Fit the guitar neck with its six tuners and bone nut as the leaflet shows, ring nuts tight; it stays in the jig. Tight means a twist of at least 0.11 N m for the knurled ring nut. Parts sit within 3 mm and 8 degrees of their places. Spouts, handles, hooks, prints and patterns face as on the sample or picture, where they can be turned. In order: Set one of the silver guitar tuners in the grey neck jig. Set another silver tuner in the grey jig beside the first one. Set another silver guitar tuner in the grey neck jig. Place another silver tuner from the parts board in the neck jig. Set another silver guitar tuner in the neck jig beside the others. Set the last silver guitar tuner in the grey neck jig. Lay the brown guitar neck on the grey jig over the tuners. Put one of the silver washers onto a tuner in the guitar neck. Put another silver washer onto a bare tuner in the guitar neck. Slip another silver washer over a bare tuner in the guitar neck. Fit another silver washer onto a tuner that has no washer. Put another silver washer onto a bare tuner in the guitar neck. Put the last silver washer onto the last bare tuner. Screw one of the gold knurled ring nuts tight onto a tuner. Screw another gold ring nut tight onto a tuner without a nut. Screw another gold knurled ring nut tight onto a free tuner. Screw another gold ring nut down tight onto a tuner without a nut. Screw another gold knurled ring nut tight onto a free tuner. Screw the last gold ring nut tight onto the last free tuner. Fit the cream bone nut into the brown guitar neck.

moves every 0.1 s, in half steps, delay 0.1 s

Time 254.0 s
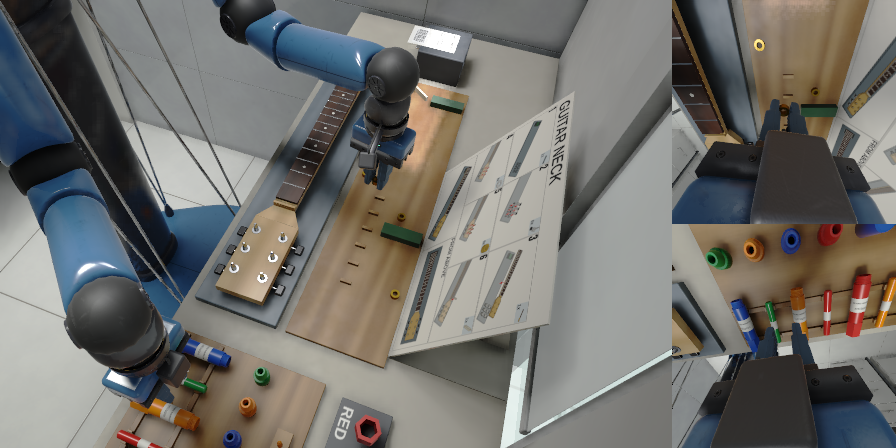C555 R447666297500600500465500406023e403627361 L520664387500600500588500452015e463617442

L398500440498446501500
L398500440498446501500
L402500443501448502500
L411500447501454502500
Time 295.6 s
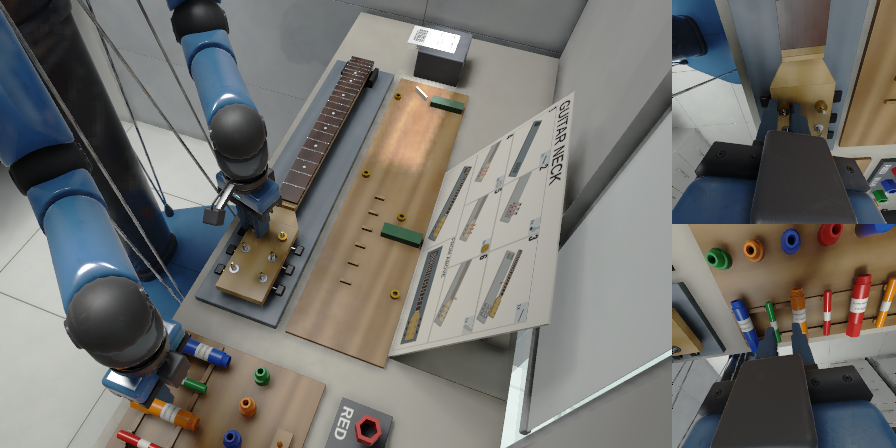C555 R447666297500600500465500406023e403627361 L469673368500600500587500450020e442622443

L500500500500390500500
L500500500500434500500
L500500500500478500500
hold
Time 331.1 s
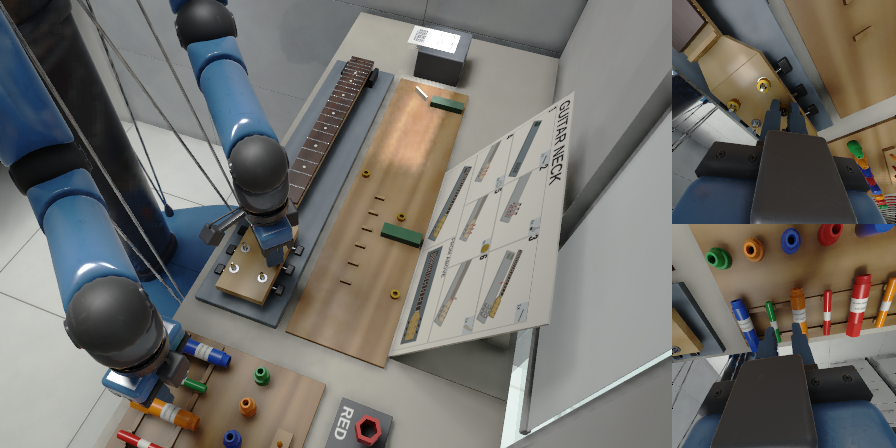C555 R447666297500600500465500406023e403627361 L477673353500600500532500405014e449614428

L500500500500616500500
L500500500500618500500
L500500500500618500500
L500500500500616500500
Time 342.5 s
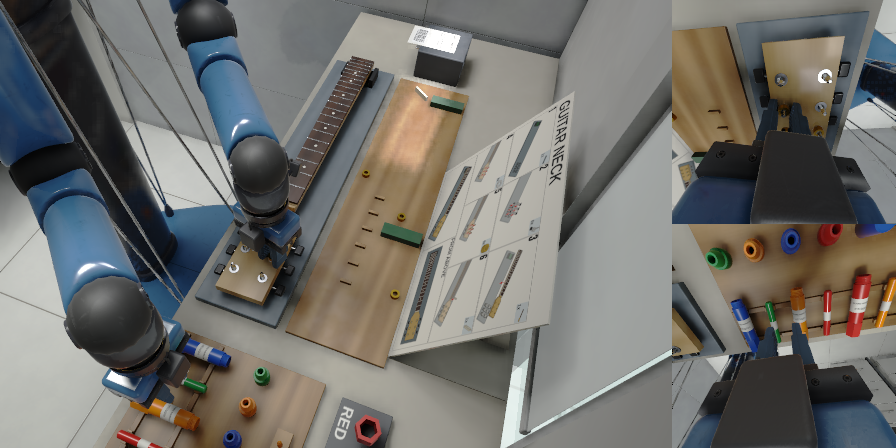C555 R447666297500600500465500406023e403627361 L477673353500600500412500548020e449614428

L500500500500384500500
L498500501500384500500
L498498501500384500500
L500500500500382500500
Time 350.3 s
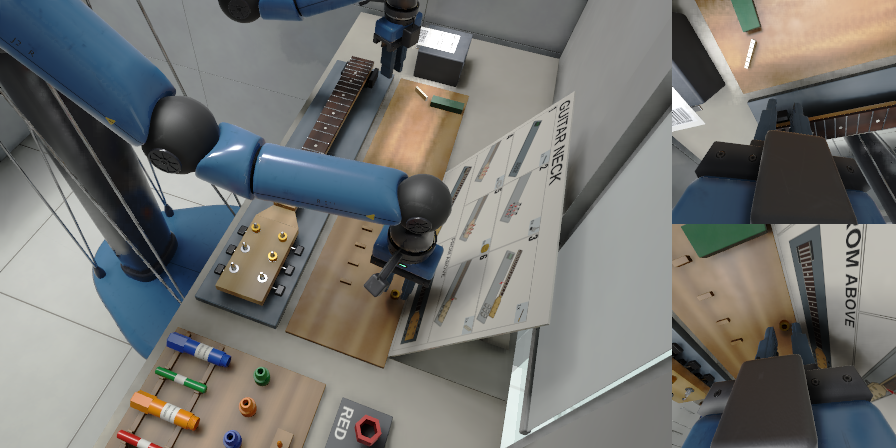C555 R530676340500600500590500455023e453607358 L535665470500600500428500431023e457624472

R500528500
R500528500
R500520500
R500510500
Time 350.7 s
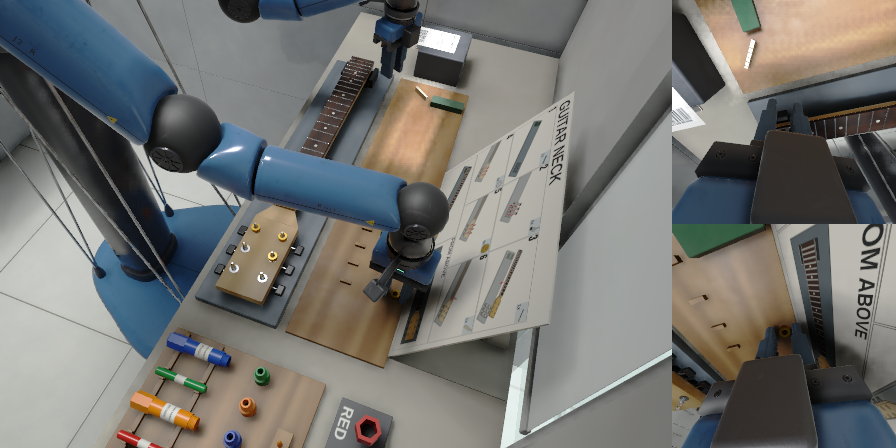C555 R530681340500600500590500455023e454606358 L535665470500600500428500431023e457624472

hold
hold
hold
R500502500500500500477
hold
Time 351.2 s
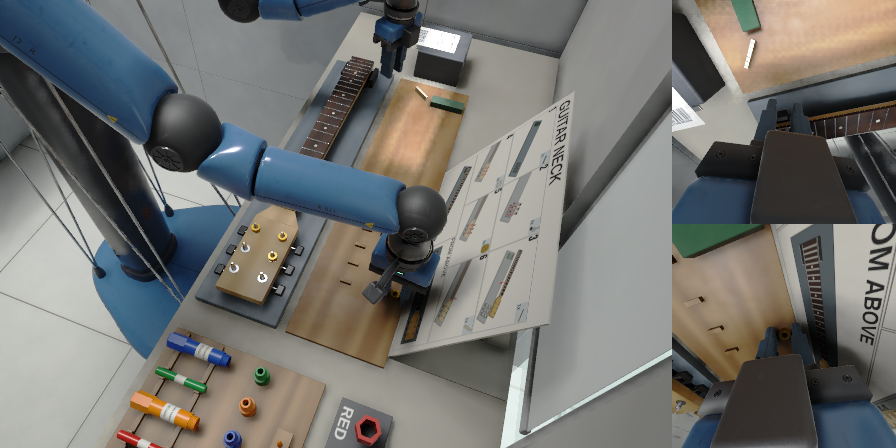C555 R530682340500600500589500455023e454606358 L535665470500600500428500431023e457624472

hold
hold
hold
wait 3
R500484500
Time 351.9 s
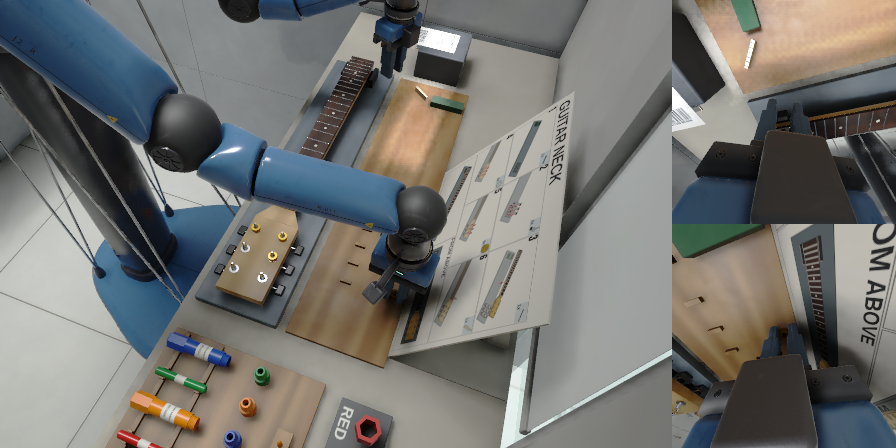C555 R530682340500600500589500455014e454606358 L535665470500600500428500431023e457624472

R500466500
R497448499500498500500
R489436501501494502500
R464438504501480502500
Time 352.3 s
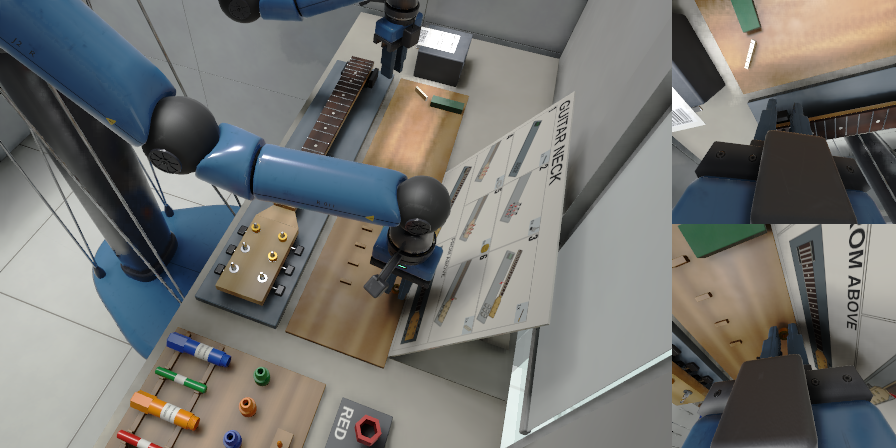C555 R530673340500600500590500457014e451608358 L535665470500600500428500431023e457624472

R437450508500462500500
R414470510500450500500
R401486510501442502500
R394496510501436502500
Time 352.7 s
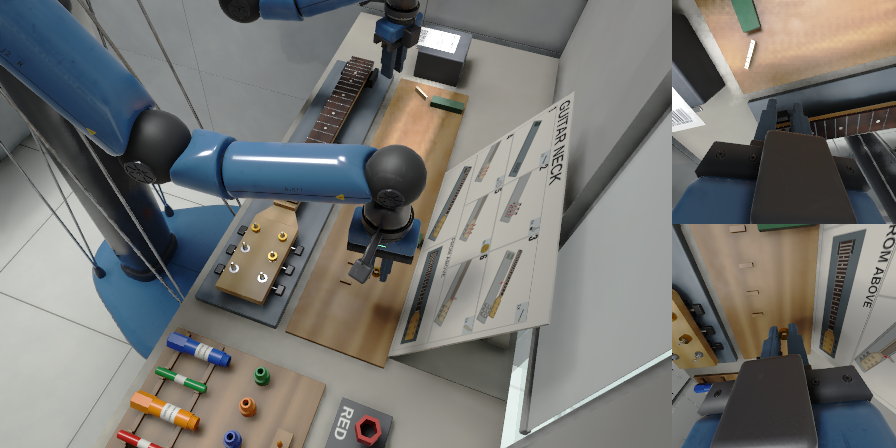C555 R518664342501600500598499480014e440616360 L535665470500600500428500431023e457624472

R392500511501434502500
R391502512499434503500
R391502512498434501500
R391502512500434500500
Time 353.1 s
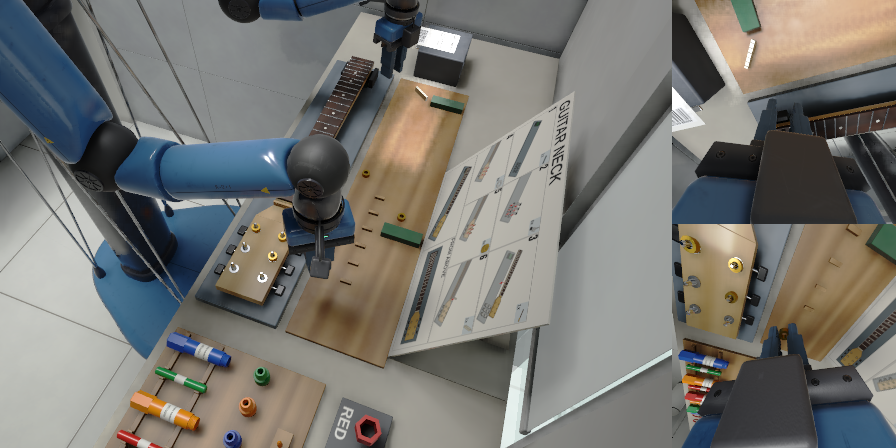C555 R494663344500600500596500529014e419625364 L535665470500600500428500431023e457624472

R392502511501434502500
R399502511501438502500
R409502510501446502500
R435500509500460500500
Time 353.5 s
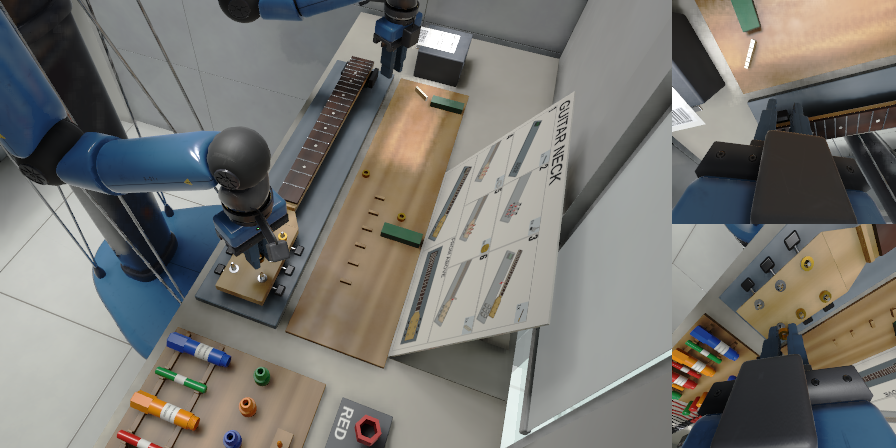C555 R471663347501600500570500571014e397628370 L535665470500600500428500431023e457624472

R461500506498476501500
R481500502499488503500
hold
hold
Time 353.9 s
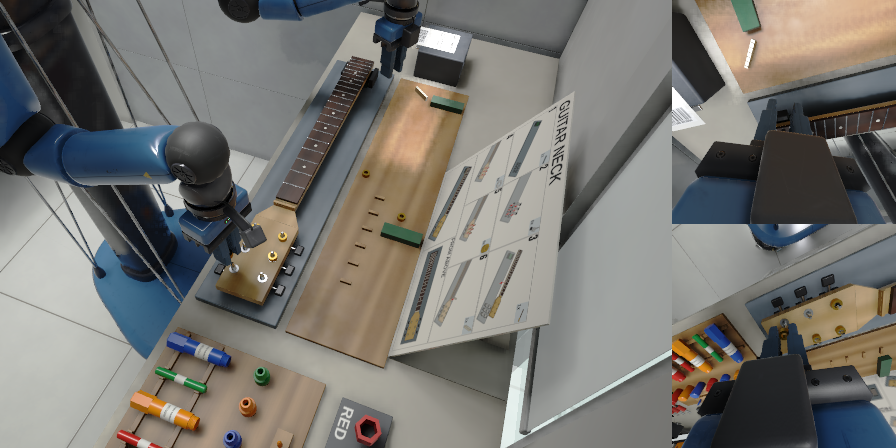C555 R460663348500600499554500584014e388628373 L535665470500600500428500431023e457624472

hold
hold
R500500500
hold
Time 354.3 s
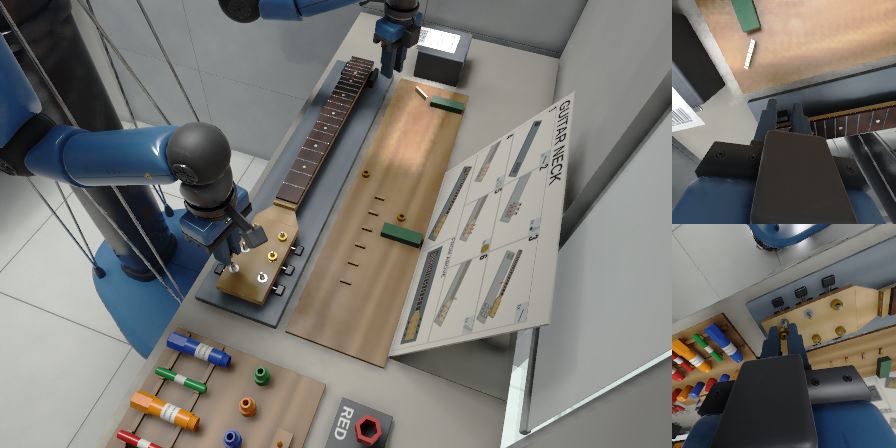C555 R460663348500600500554501584014e388628373 L535665470500600500428500431023e457624472

hold
R503506496
R505514496
R504518498
R502520499
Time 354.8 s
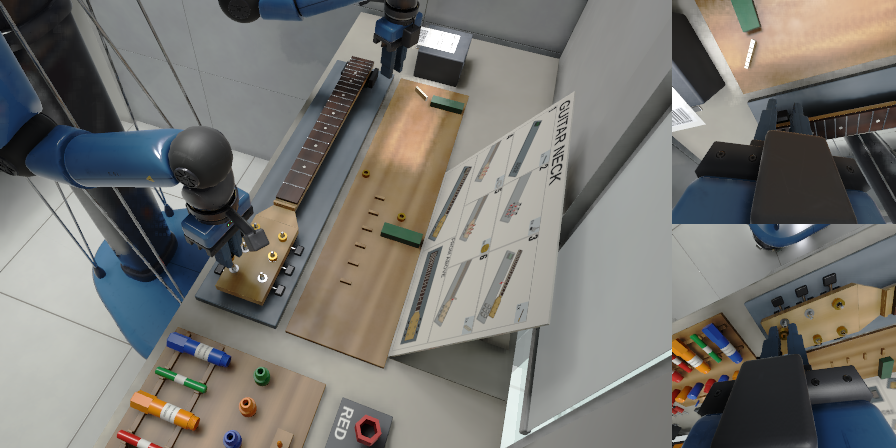C555 R461665348500600500554501584014e389628373 L535665470500600500428500431023e457624472

R500520500
R500518500
R500516500
R498514501
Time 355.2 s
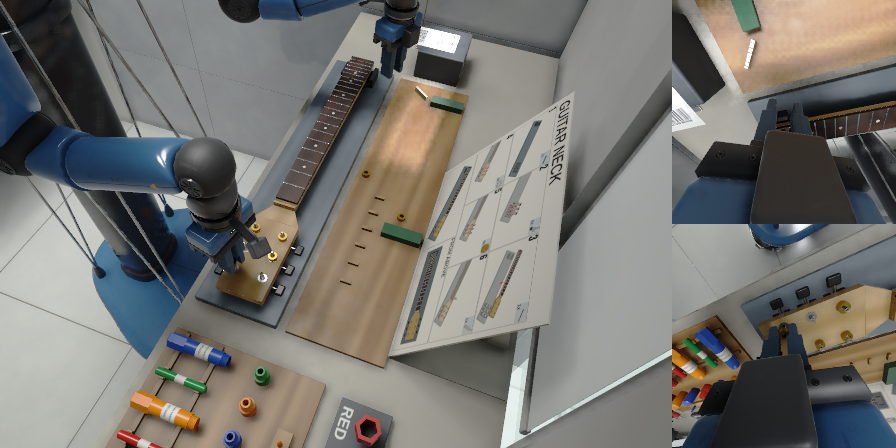C555 R461670348500600500554501584014e388628373 L535665470500600500428500431023e457624472

R500512500
R500510500
hold
hold
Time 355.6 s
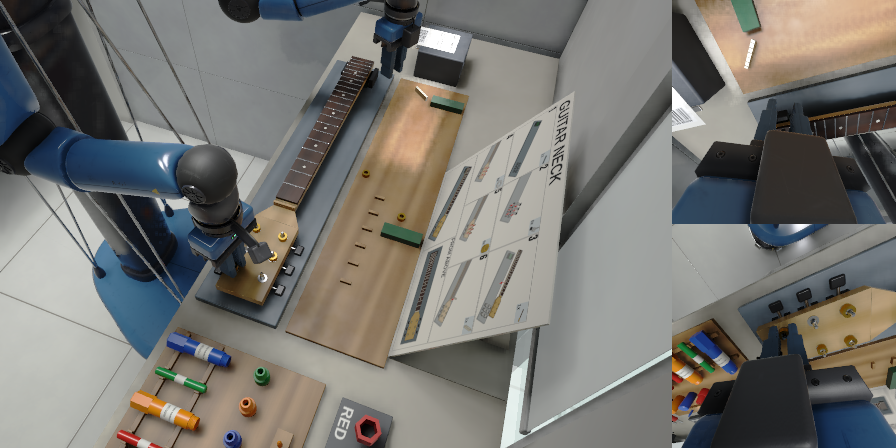C555 R461672348500600500554500584014e387628374 L535665470500600500428500431023e457624472

R500502500500550500500
R500502500500600500500
R500502500500616500500
R500502500500618500500
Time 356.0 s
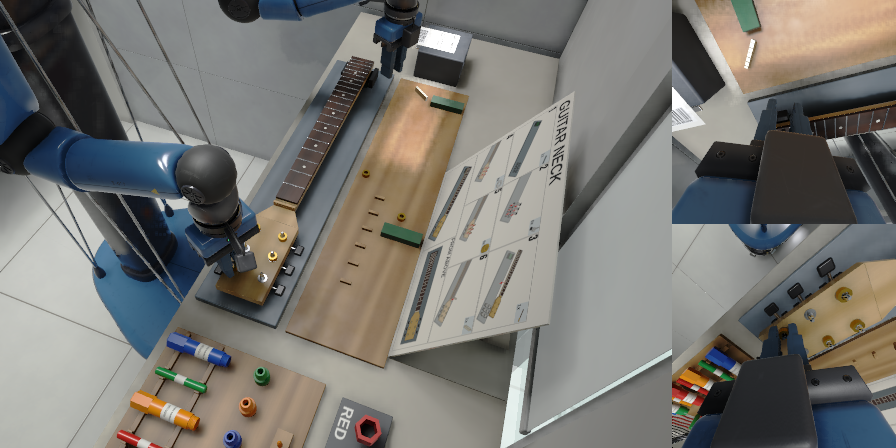C555 R461672348500600500580500559014e387628374 L535665470500600500428500431023e457624472

R500502500500620500500
R500502500500618500500
R500502500500618500500
R500502500500618500500
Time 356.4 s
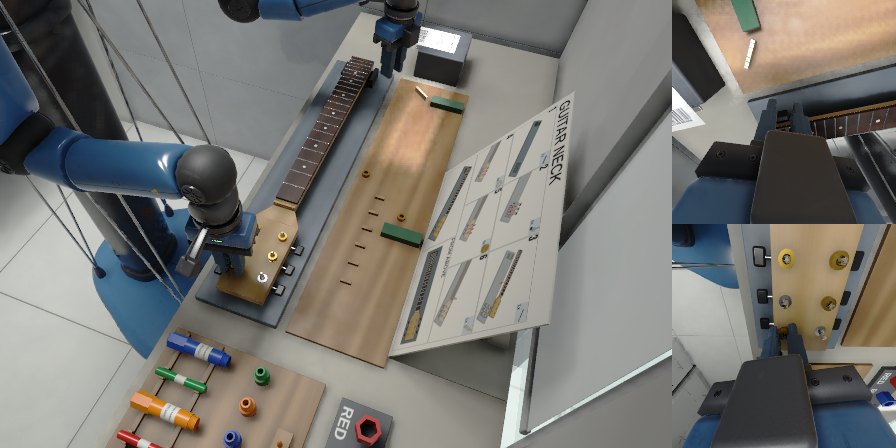C555 R461672347500600500597500474014e387628374 L535665470500600500428500431023e457624472

R500502500500618500500
R500502500500620500500
R500502500500618500500
R500502500500618500500
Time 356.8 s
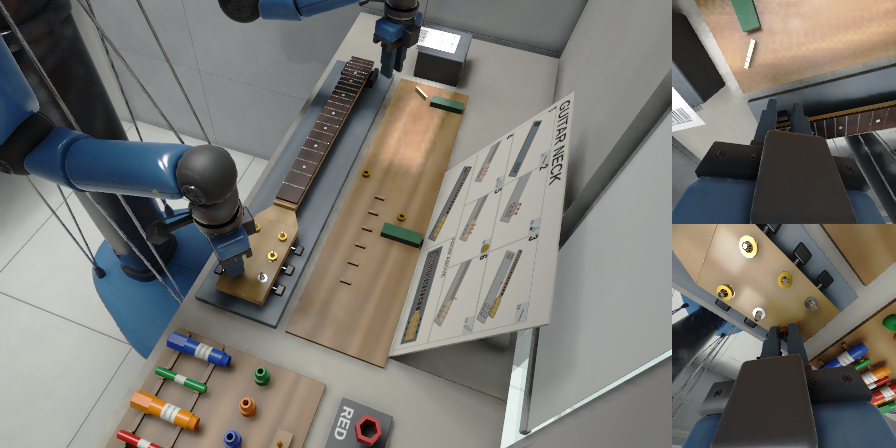C555 R461672348500600500540500408014e387628374 L535665470500600500428500431023e457624472

R500502500500618500500
R500502500500618500500
R500502500500618500500
R500502500500620500500
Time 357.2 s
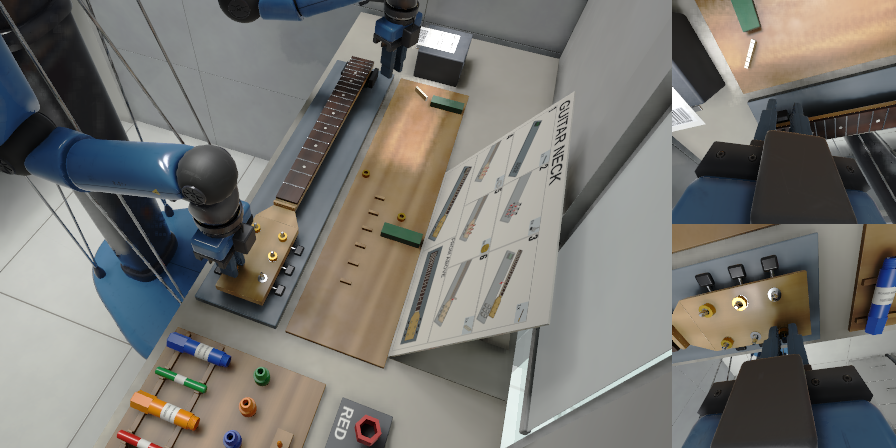C555 R461672348499600500454499411014e387628374 L535665470500600500428500431023e457624472

R500502500499620498500
R500502500499618498500
R500502500502618499500
R499502498502618499500
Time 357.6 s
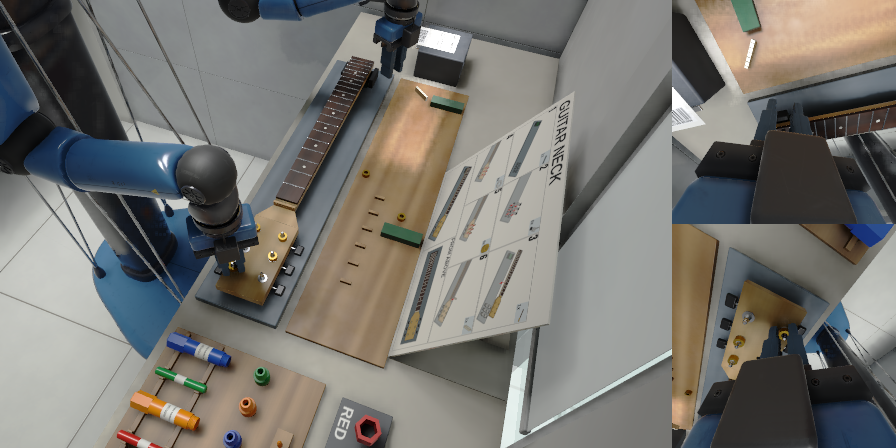C555 R461672348500600500402500481014e387628374 L535665470500600500428500431023e457624472

R500502500500618500500
R500502500498618501500
R500502500500618500500
R499502498500618500500
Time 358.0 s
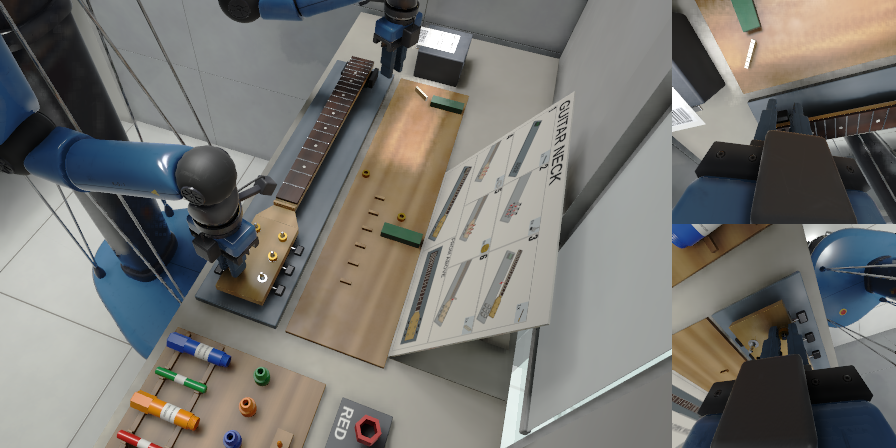C555 R461672348500600500424500565014e387628374 L535665470500600500428500431023e457624472

R500502500500618500500
R500502500500610500500
R500502500500570500500
hold
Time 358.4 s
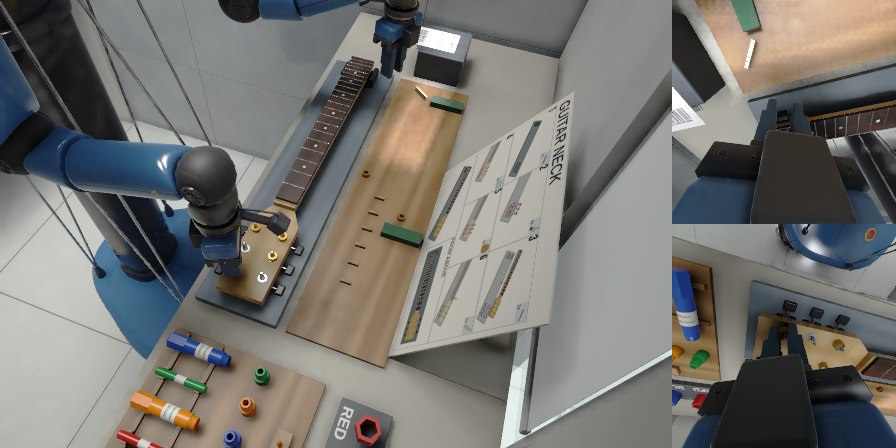C555 R461672348500600500500500600014e387628374 L535665470500600500428500431023e457624472

hold
hold
R500502500500502500510
R500502500500502500505
hold
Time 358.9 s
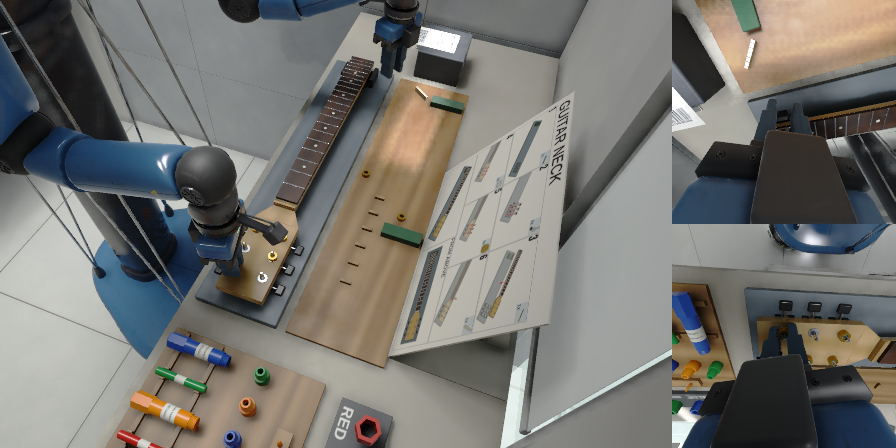C555 R461672348500600500511500599014e387628374 L535665470500600500428500431023e457624472

hold
hold
hold
R500498500500472500500
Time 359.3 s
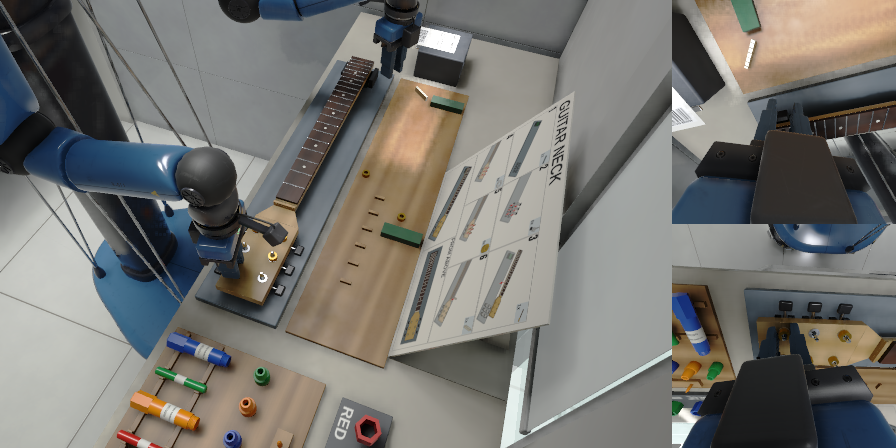C555 R461673347500600500512500599019e387628374 L535665470500600500428500431023e457624472

R500498500500424500500
R500498500500394500500
R500498500500386500500
R500498500500384500500
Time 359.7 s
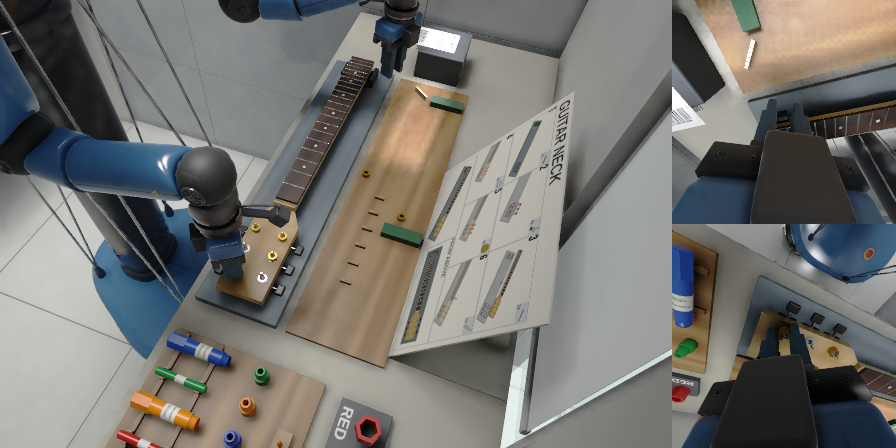C555 R461673348500600500464500593019e387628374 L535665470500600500428500431023e457624472

R500500500500384500500
R498500501500382500500
R498500501500382500500
R500500500500384500500
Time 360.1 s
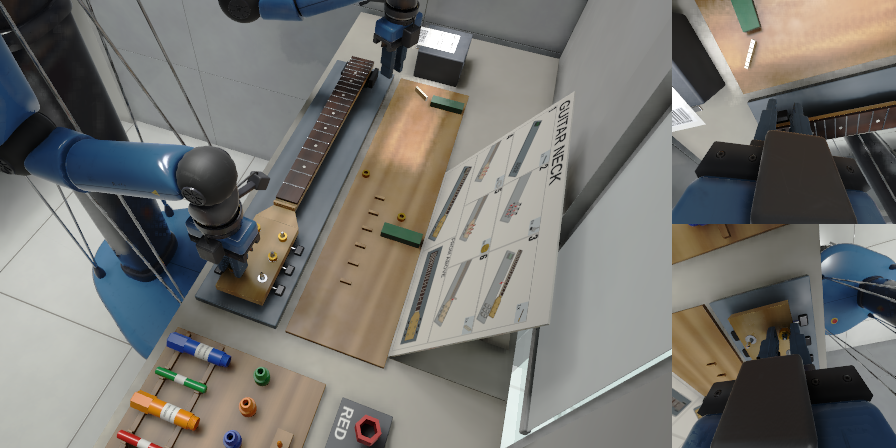C555 R461673348500600500405500530019e387628374 L535665470500600500428500431023e457624472

R500500500500384500500
R500500500500382500500
R500500500500382500500
R500500500500384500500
